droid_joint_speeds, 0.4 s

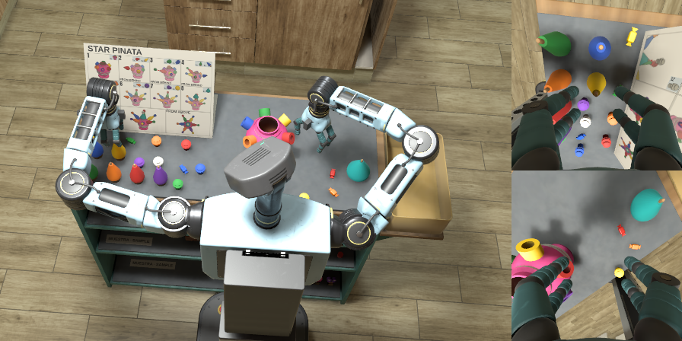R joints 129 39 -114 107 -61 83 12, 431 -134 1057, 1 1 -100, -67 -74 -1, 75, tips 19 -45 131, 19 45 131, -19 45 131, -19 -45 131. L joints 104 84 -96 93 -88 98 13, 430 488 997, 0 0 -100, 100 8 0, 48, tips 19 32 131, 19 -32 131, -19 -32 131, -19 32 131. Torso joints 674. Base. Camera -635 45 2566, 53 -1 -85, 5 -100 4

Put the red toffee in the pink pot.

[-0.18, 0.57, -0.28, 0.47, -0.51, -0.19, -0.45, 0.33, 0.000, 0.000, 0.000, 0.000, 0.000, 0.000, 0.000, 0.000, 0.000, 0.000, 0.000, 0.000, 0.00, 0.00, 0.00, -0.01, 0.00, -0.01, -0.01, 0.57, 0.000, 0.000, 0.000, 0.000, 0.000, 0.000, 0.000, 0.000, 0.000, 0.000, 0.000, 0.000, 0.001, 0.000, 0.000, 0.000]
